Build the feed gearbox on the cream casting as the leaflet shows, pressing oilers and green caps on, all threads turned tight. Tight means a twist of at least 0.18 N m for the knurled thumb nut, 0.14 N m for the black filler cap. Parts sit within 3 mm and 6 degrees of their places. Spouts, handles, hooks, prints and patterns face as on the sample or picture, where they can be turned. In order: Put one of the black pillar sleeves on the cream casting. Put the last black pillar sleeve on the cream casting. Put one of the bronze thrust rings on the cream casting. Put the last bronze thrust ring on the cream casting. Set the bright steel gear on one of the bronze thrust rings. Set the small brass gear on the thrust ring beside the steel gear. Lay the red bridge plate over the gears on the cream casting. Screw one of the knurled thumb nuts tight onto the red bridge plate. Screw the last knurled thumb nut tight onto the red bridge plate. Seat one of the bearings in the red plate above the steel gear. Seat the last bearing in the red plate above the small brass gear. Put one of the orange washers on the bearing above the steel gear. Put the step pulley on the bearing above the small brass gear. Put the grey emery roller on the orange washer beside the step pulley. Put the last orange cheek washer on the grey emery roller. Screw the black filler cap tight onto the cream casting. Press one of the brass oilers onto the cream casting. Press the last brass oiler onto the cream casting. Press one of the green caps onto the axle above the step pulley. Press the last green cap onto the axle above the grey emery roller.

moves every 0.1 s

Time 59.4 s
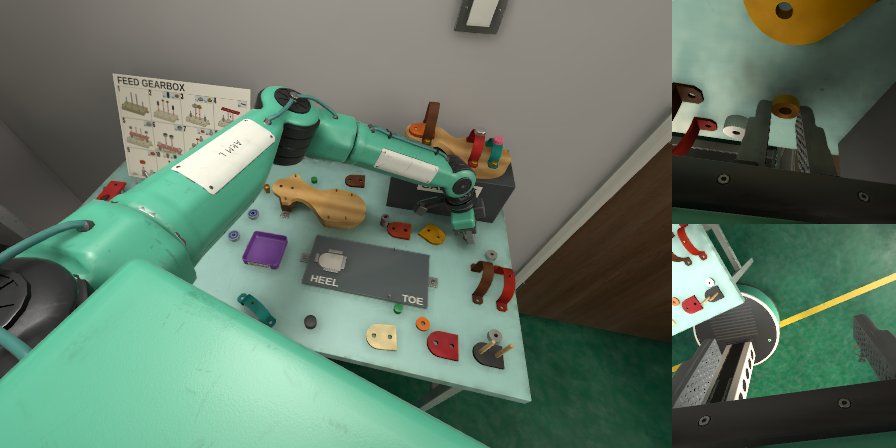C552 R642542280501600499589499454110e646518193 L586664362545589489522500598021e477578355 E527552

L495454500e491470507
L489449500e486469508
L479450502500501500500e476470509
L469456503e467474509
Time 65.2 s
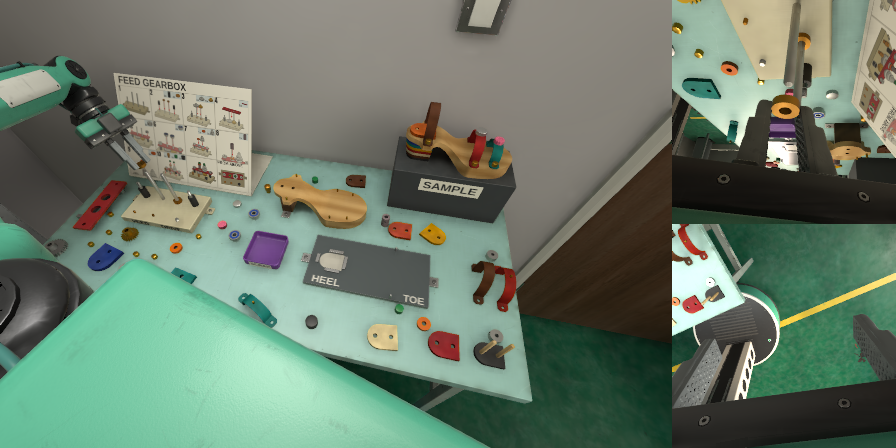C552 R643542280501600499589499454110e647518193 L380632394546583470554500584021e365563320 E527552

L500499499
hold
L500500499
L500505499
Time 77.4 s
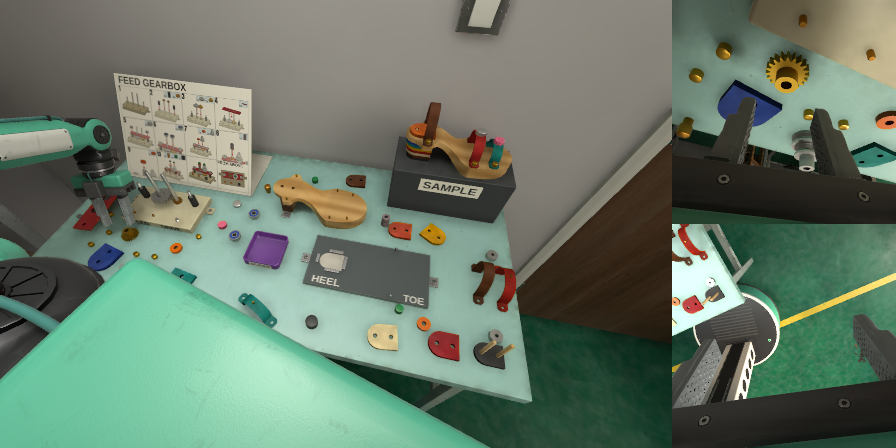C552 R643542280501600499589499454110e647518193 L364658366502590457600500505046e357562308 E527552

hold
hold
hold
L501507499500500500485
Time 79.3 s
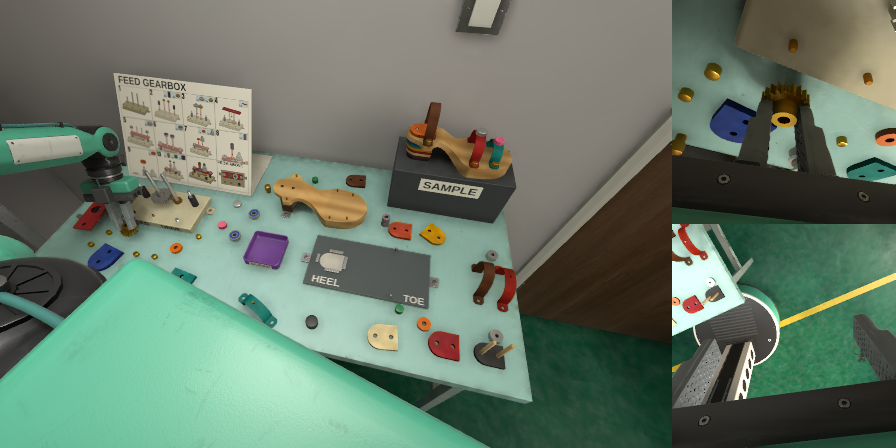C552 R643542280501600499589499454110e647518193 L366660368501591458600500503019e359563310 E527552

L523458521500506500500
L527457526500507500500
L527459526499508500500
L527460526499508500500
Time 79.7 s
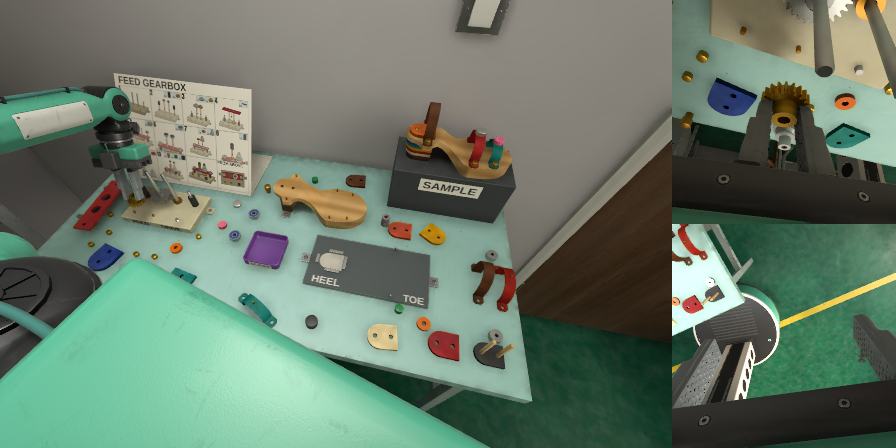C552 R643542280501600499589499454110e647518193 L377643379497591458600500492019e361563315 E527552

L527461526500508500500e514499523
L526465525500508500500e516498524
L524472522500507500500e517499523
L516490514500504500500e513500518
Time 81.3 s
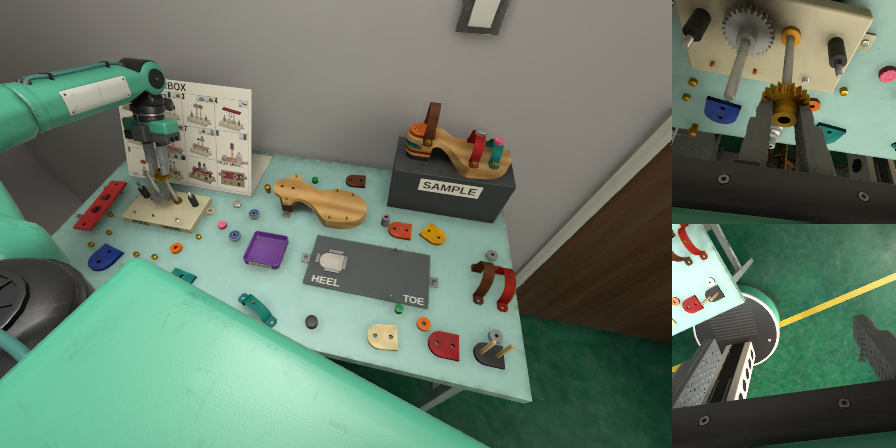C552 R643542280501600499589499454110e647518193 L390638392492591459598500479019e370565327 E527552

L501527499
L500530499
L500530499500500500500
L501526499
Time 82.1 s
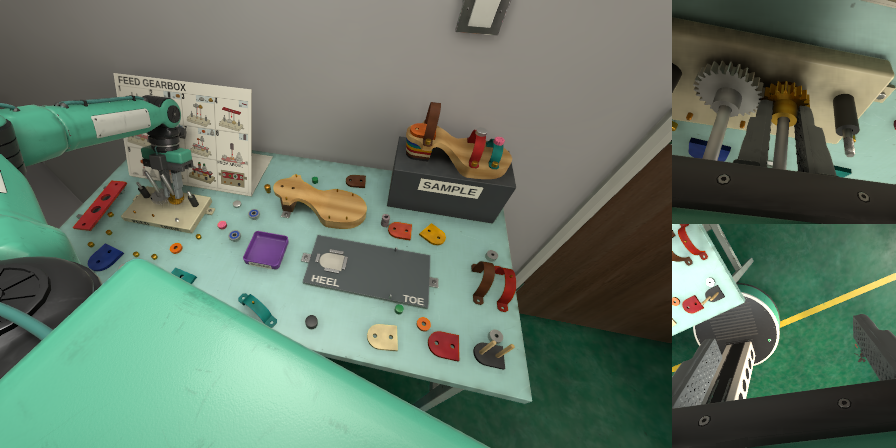C552 R643542280501600499589499454110e647518193 L390659392492590458598499479019e374571331 E527552

hold
hold
hold
L500500499500500500510
hold
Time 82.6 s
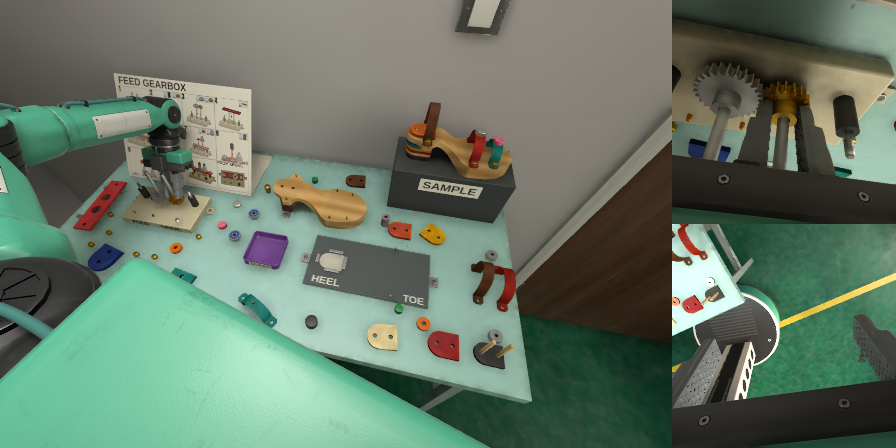C552 R643542280501600499589499454110e647518193 L390659392492590458598499479021e375571331 E527552

hold
hold
L500492499
L500477499
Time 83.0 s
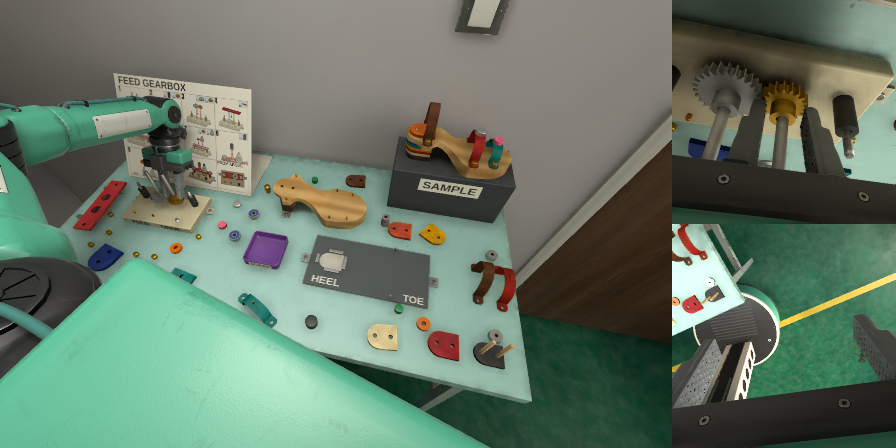C552 R643542280501600499589499454110e647518193 L390658392492590458598500479029e374571331 E527552

L500460499
L500449498
L496445498501500500500
L489446499503500500500
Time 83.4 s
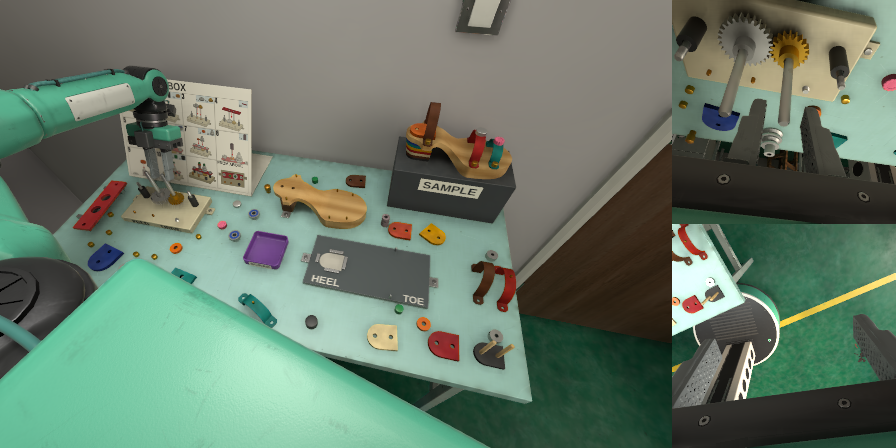C552 R643542280501600499589499454110e647518193 L389639392491591459598500479029e369566326 E527552

L477459499505499499540
L461479498508498498540
L451500498511498498530
L450516498511498498500
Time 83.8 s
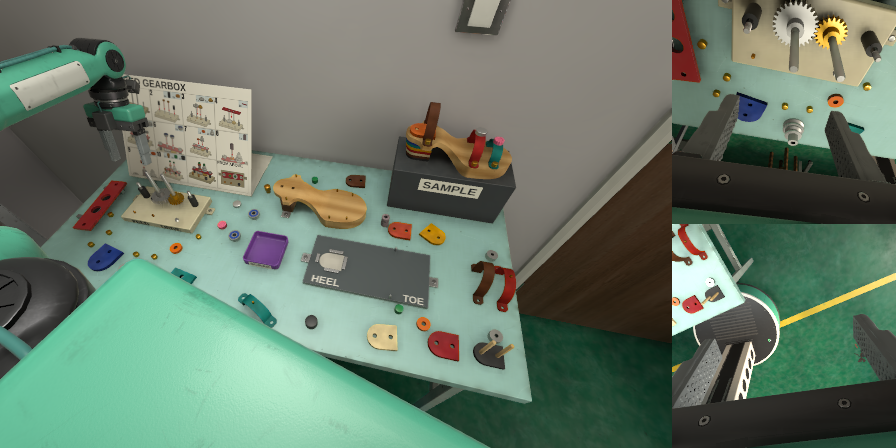C552 R643542280501600499589499454110e647518193 L374629392494595470598500481072e362562317 E527552

L452525498511498498500
L454528499511498499500
L454529499511498499500
L454529498511498499500
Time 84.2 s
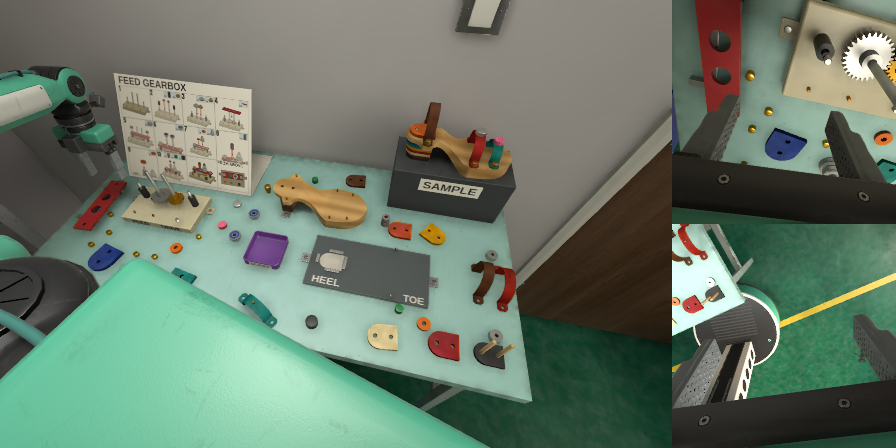C552 R643542280501600499589499454110e647518193 L354641392498599485599500484072e358562310 E527552

L457529498511498499500
L462529498510499499500
L473527499507499499500
L487523499
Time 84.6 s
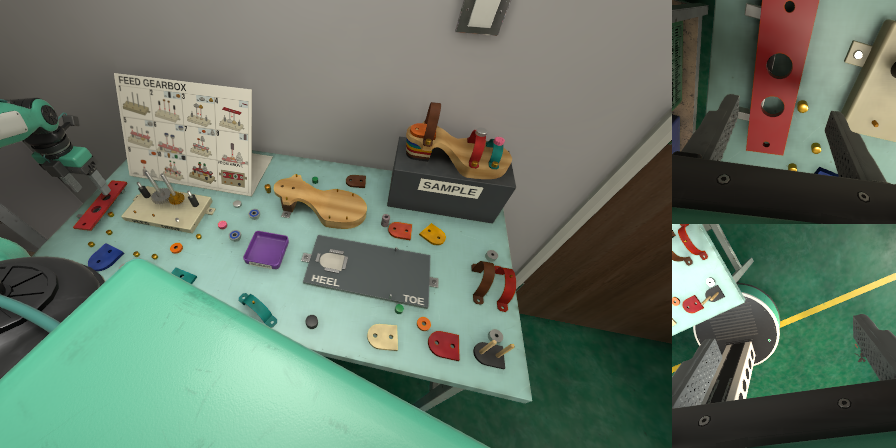C552 R643542280501600499589499454110e647518193 L338654392500600498599499486072e358562309 E527552

L497515499
hold
L500499499501500500500
hold
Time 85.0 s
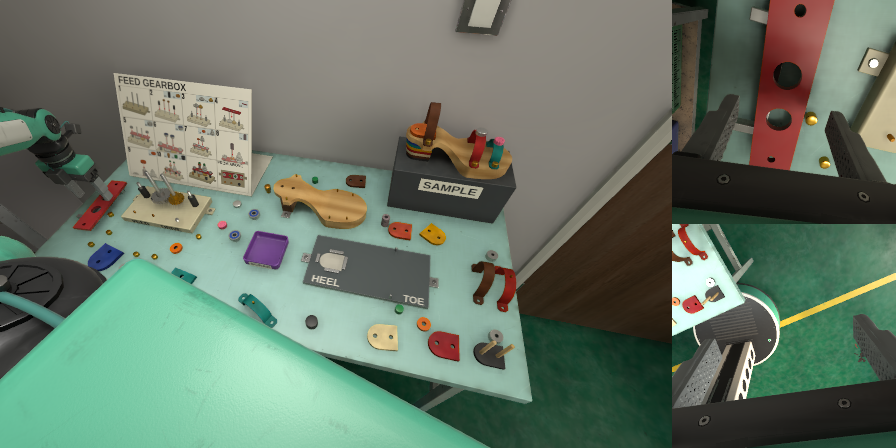C552 R643542280501600499589499454110e647518193 L336658391501600499599499486072e358563310 E527552

hold
L500508499500500500486
L500518500
L500520500
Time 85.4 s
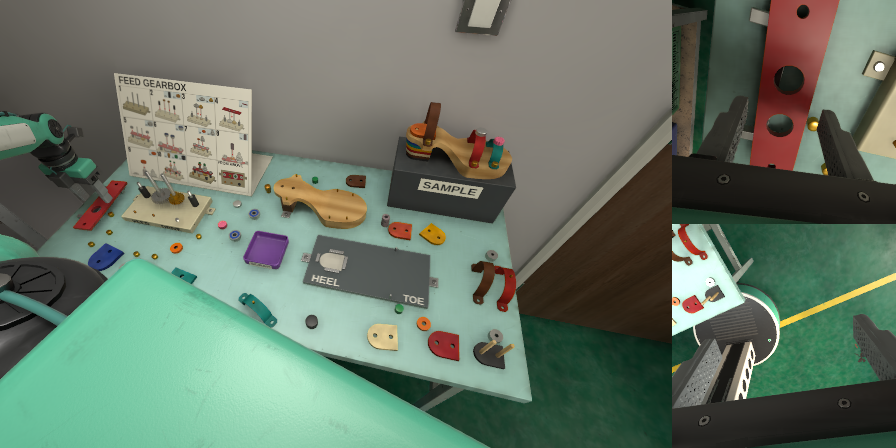C552 R643542280501600499589499454110e647518193 L336662392501600499599499486058e360564312 E527552

L500516499
L501508498
hold
hold
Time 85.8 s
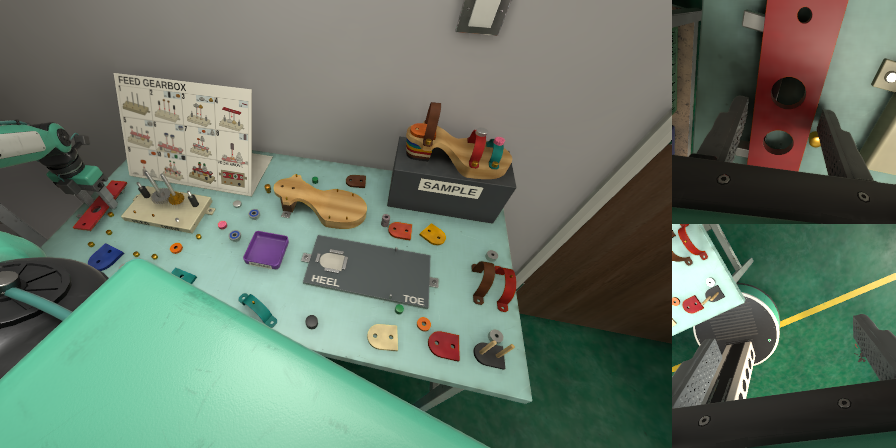C552 R643542280501600499589499454110e647518193 L336667392501600499599499486058e361566314 E527552

L500498499500500501460
L500499499500500500460
L501499499500500500460
L500499499500500500490
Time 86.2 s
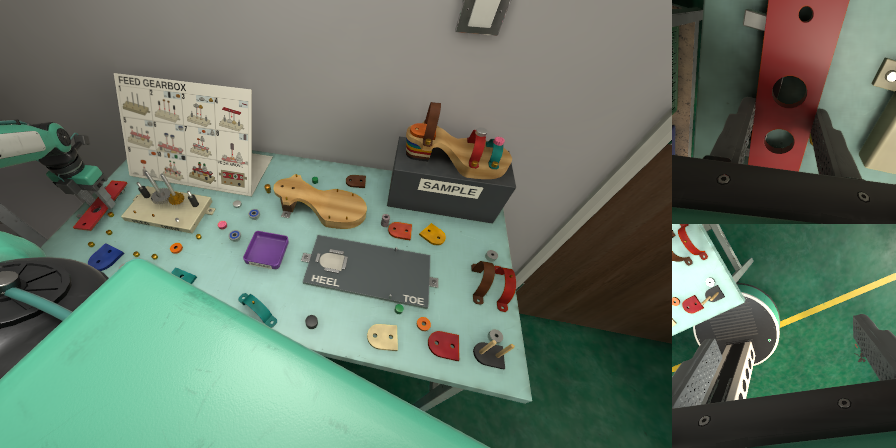C552 R643542280501600499589499454110e647518193 L336667392500600499599500487046e361566314 E527552

L500499499500500500490
L500499499500500500490
hold
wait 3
L502485499500501500500
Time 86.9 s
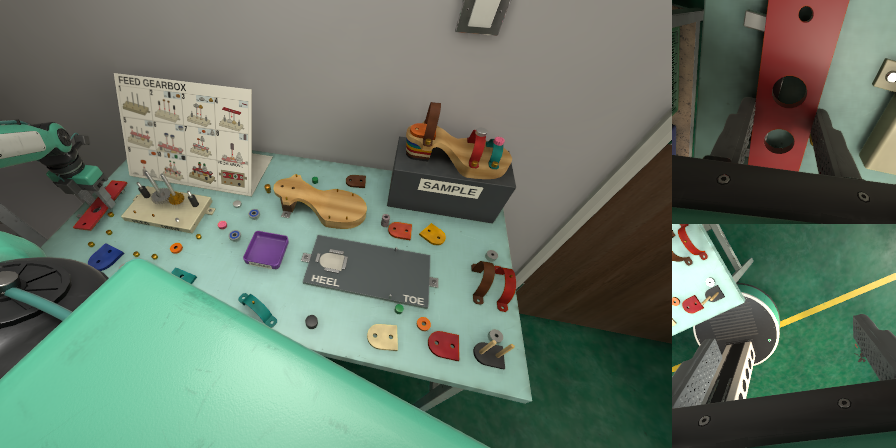C552 R643542280501600499589499454110e647518193 L336667392500600499599500487046e361566314 E527552

L503470499500503500500
L508460499501508500500
L514459499500513500500
L518465499500516500500
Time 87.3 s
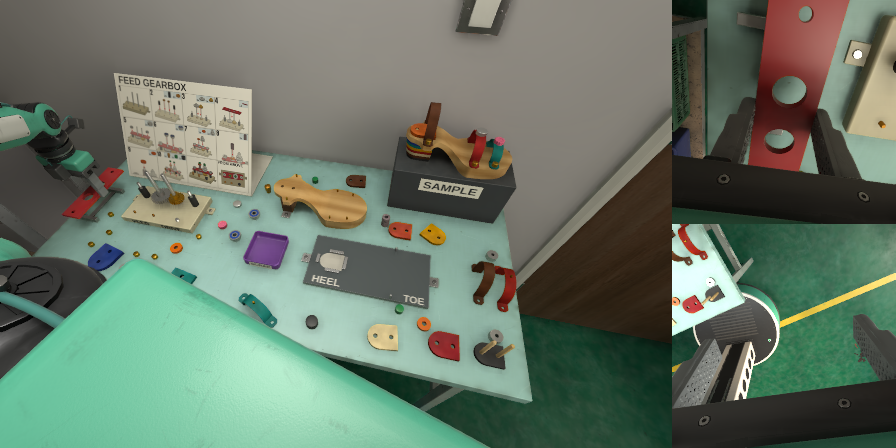C552 R643542280501600499589499454110e647518193 L340653392500600500597500475046e357561308 E527552

L519474500500518499500
L519481500500518500500
L519483500500518500500
L518483499500518500500
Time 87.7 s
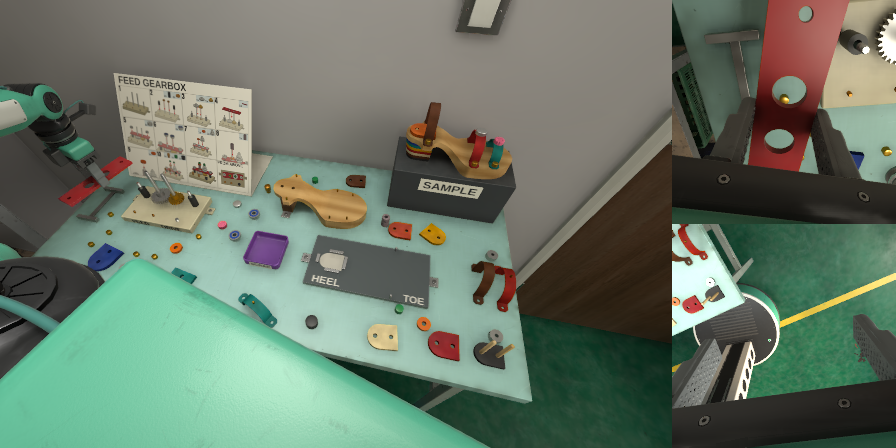C552 R643542280501600499589499454110e647518193 L348644392500600500587500450046e355559303 E527552

L518484499500518500500
L519484500500518500500
L519484500500518500500
L519484500500518499500
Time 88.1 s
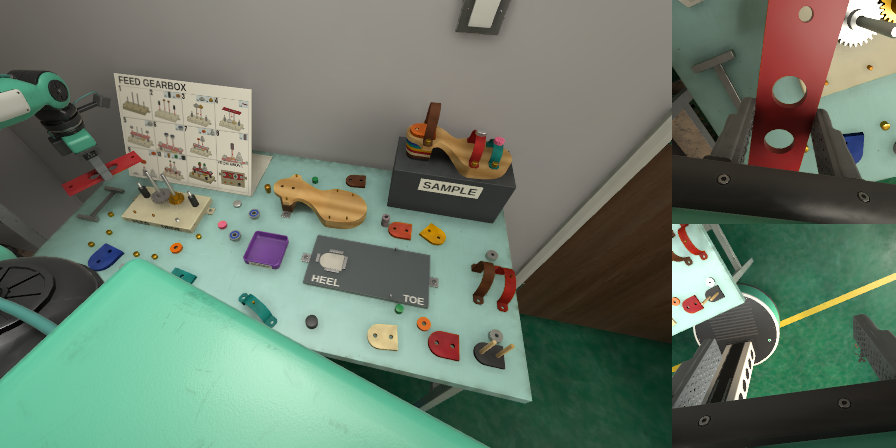C552 R643542280501600499589499454110e647518193 L355637393500600500570500428046e354558302 E527552

L518484499500517500500
L518484499500518500500
L519484499500518500500
L519484500500518500500
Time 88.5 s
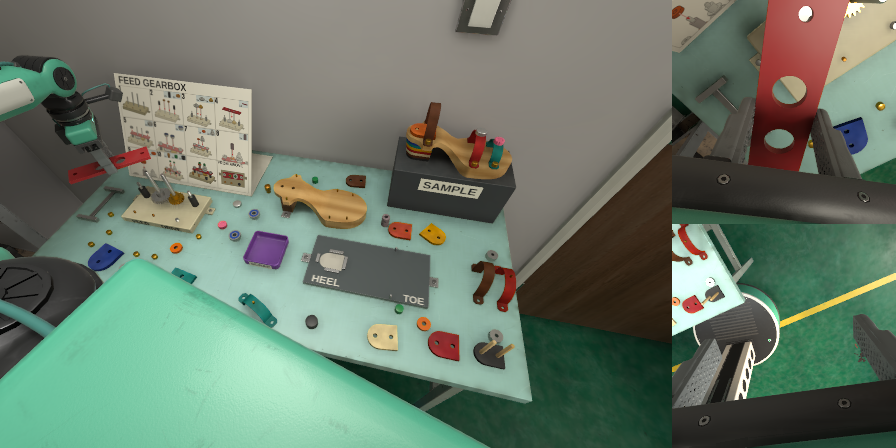C552 R643542280501600499589499454110e647518193 L363631393500600500548500412046e354558301 E527552

L519484500500518500500
L519484500500518500500
L519483499500518500500
L519483499500518500500
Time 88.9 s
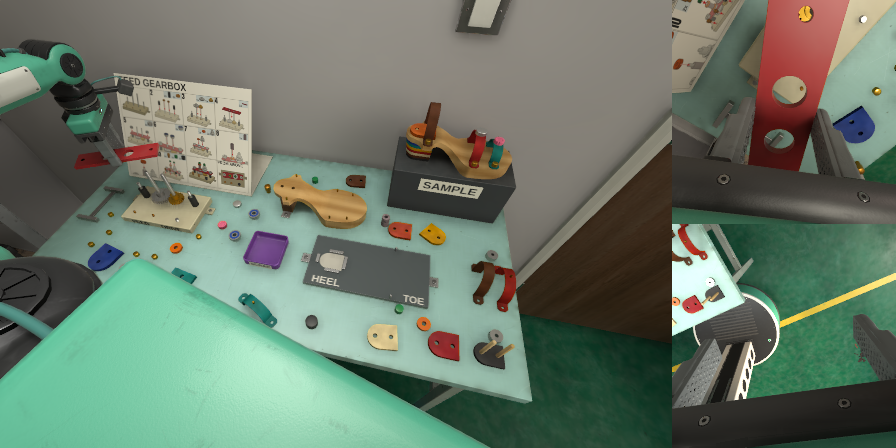C552 R643542280501600499589499454110e647518193 L371624393500600500522500402046e354558302 E527552

L518484499500517500500
L518487500500517499500
L519491500500518499500
L519503499500518500500
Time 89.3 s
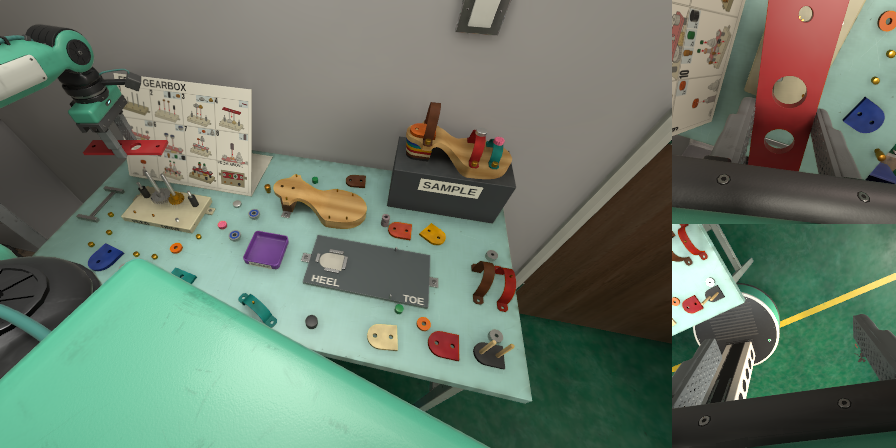C552 R643542280501600499589499454110e647518193 L379619393500600500495500400046e355558303 E527552

L517516499500516500500
L512529499500511500500
L505536500500505500500
L501534499500502500500
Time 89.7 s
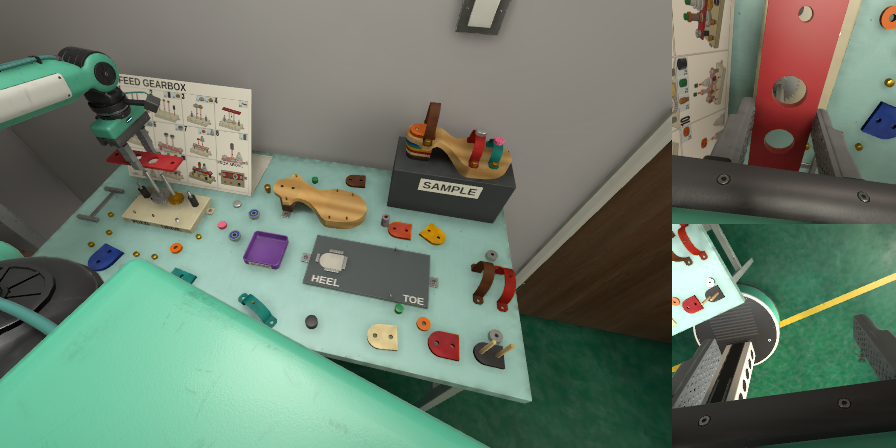C552 R643542280501600499589499454110e647518193 L384631394500600499478499402046e356559306 E527552

L500528498
L501524498501500500500
L501523499
L500521499
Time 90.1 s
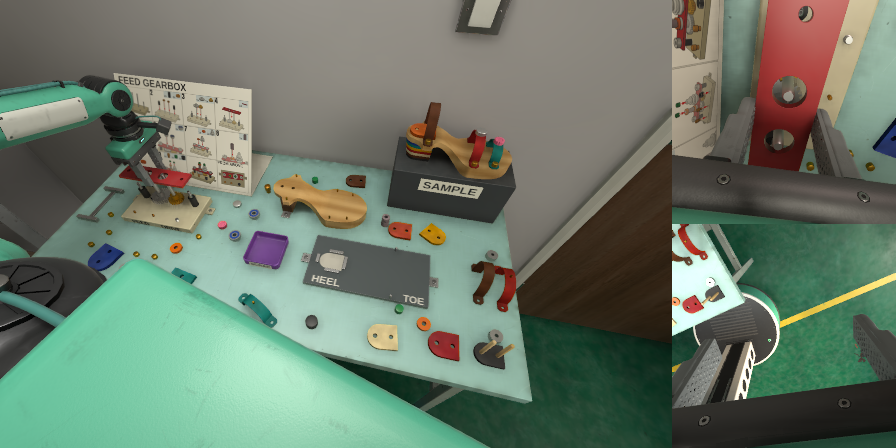C552 R643542280501600499589499454110e647518193 L384642393500600500478500402046e357561308 E527552

L500518499
L500510499
hold
L500498498
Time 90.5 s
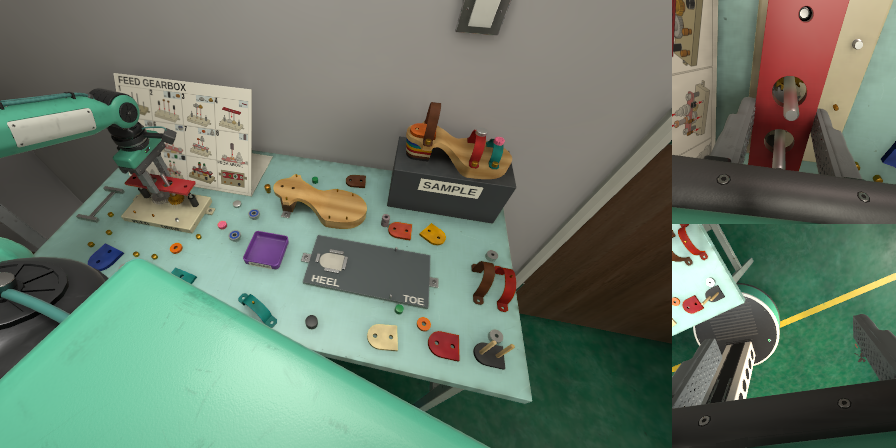C552 R643542280501600499589499454110e647518193 L384649394500600500478500402046e358561310 E527552

hold
hold
hold
L500503499
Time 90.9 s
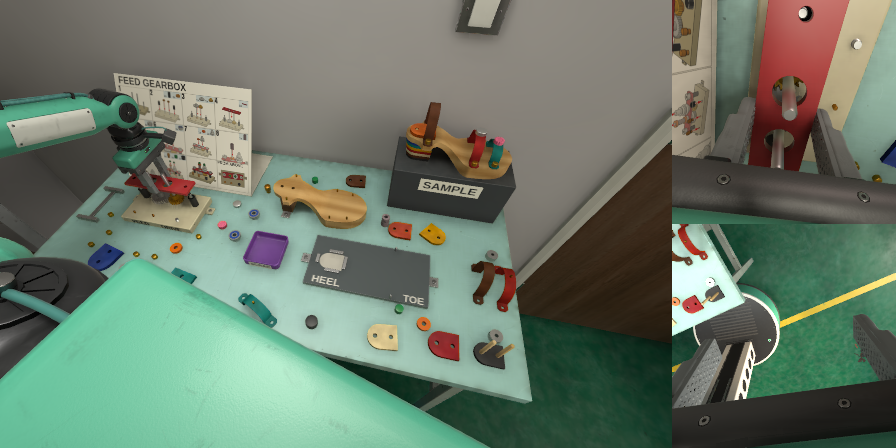C552 R643542280501600499589499454110e647518193 L384649394500600500478500402046e358561310 E527552

L500507499
L500507499
L500506500
L500508499
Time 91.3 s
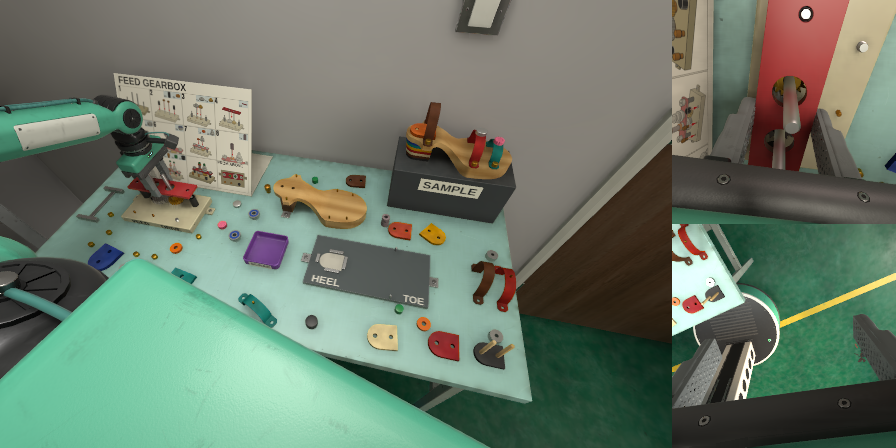C552 R643542280501600499589499454110e647518193 L384653394500600500478500402046e359562311 E527552

L500510498
L501509499
L501507499
L500503499
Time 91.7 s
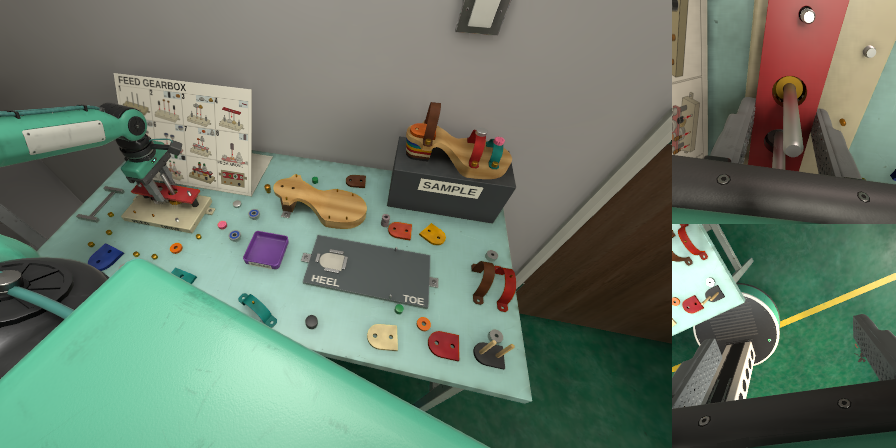C552 R643542280501600499589499454110e647518193 L384657394500600500478500402046e359563312 E527552

hold
hold
hold
L500501499500500500510
hold
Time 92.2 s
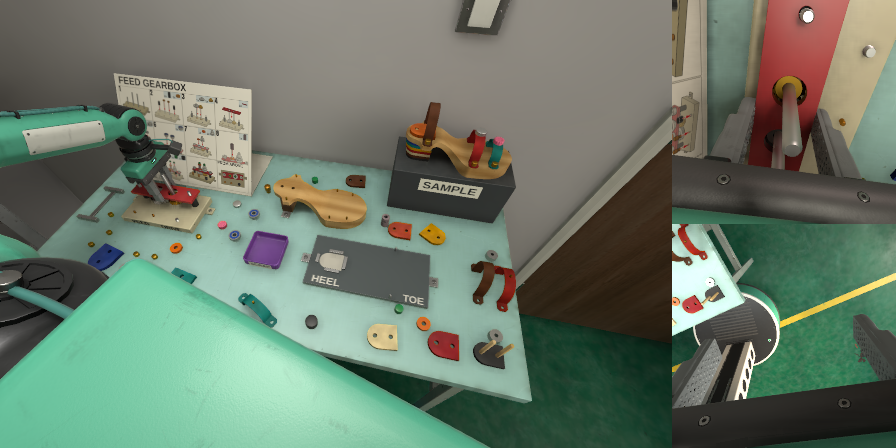C552 R643542280501600499589499454110e647518193 L384657394500600500478500402046e359563312 E527552

hold
hold
L501490498
L504477497
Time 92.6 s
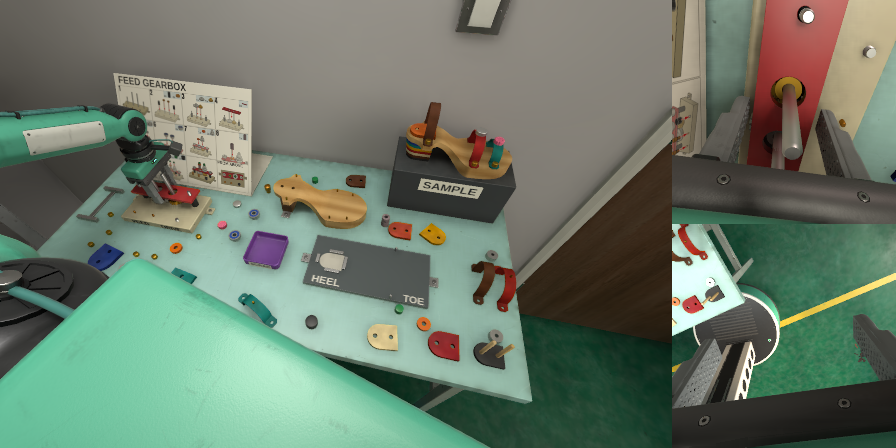C552 R643542280501600499589499454110e647518193 L385656393500600500478500402056e359563312 E527552

L515472492500497500496
L532477484500493500500
L543485479500491500500
L548492477500491500500
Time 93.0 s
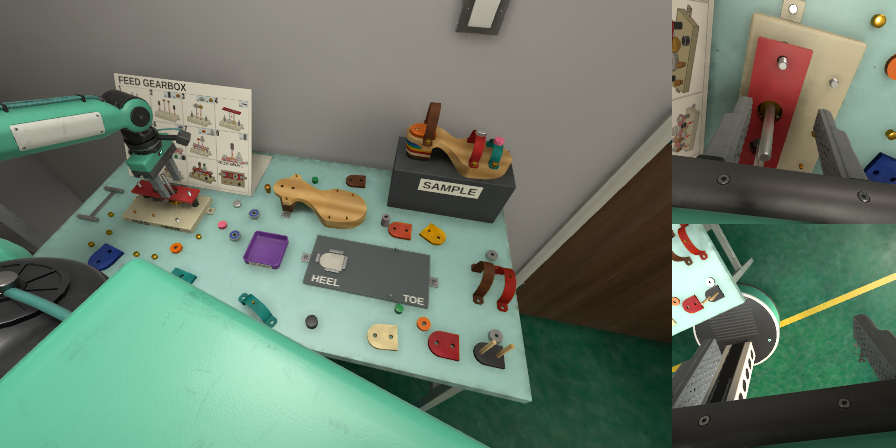C552 R643542280501600499589499454110e647518193 L396647388500600500486500401052e357561309 E527552

L549497477500491500500
L549500476500490500500
L548501476500490499500
L549500476500490499500
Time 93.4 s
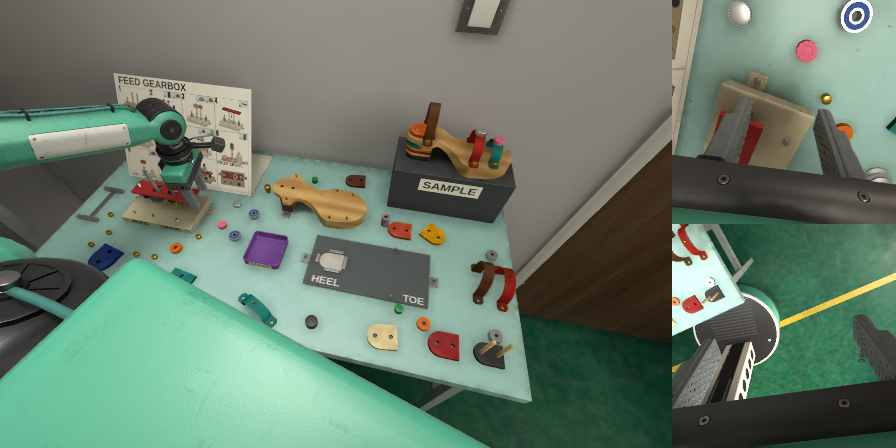C552 R643542280501600499589499454110e647518193 L417647378500600501501501400052e359562311 E527552

L549500476499490500500
L548501477499490500500
L548501477500490499500
L548500477500491499500e516512522
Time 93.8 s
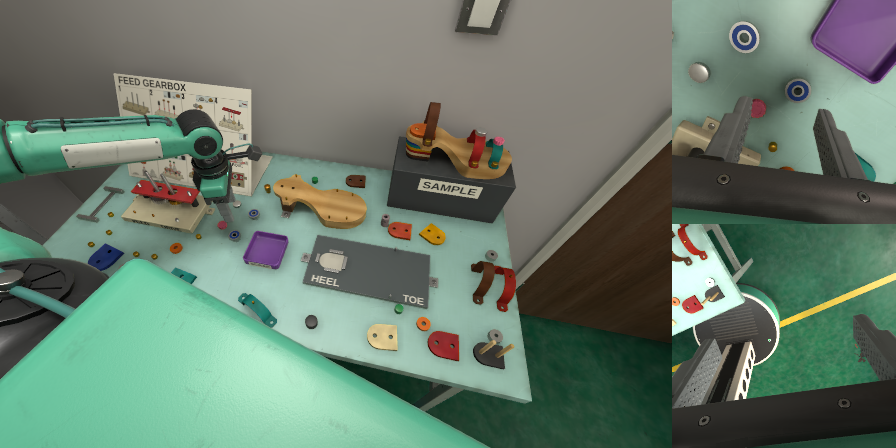C552 R643542280501600499589499454110e647518193 L438647368500600500516500401052e363567318 E527552

L548500476500491500500e519511525
L549500476500490500500
L548501476500490500500
L548501477500490499500
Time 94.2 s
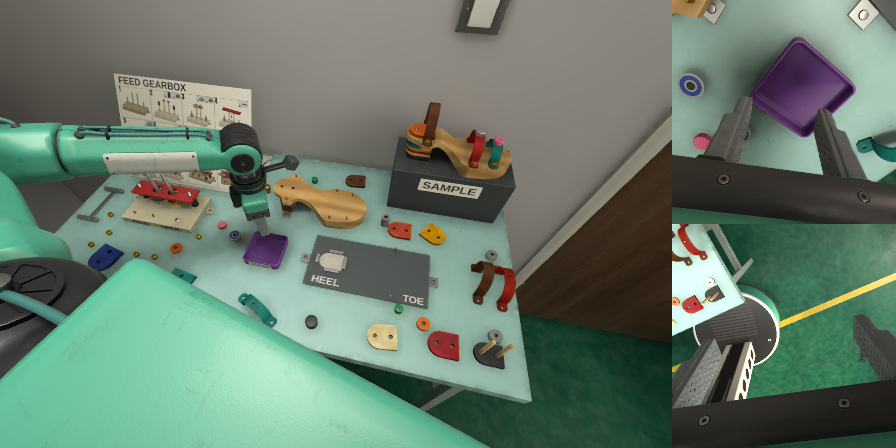C552 R643542280501600499589499454110e647518193 L459648358499600500530501405052e373573329 E527552

L548501477500490499500
L548501476499490500500
L548501477500490500500
L548500477500491499500e543517526
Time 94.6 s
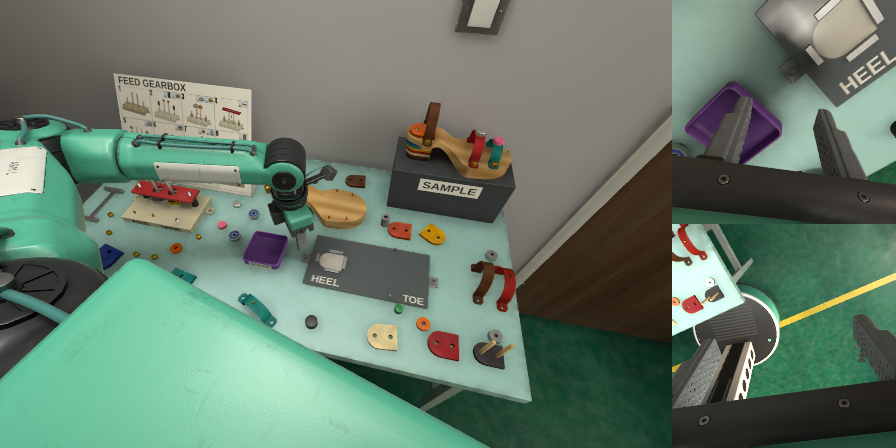C552 R643542280501600499589499454110e647518193 L480648348500600500544501410052e388582341 E527552

L548500476500491499500
L548500476500490500500
L548501476500490500500
L547501477500490500500
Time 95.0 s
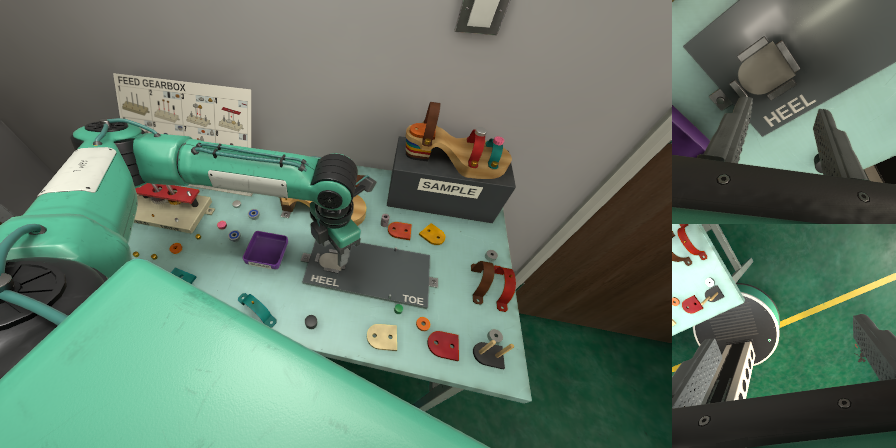C552 R642542280501600499589499454110e646518193 L499648339500600500555501416052e409590350 E527552

L547501477500490499500e554516512
L548501477500490499500e555514509
L547500477500491500500e555513506
L547500477500491499500
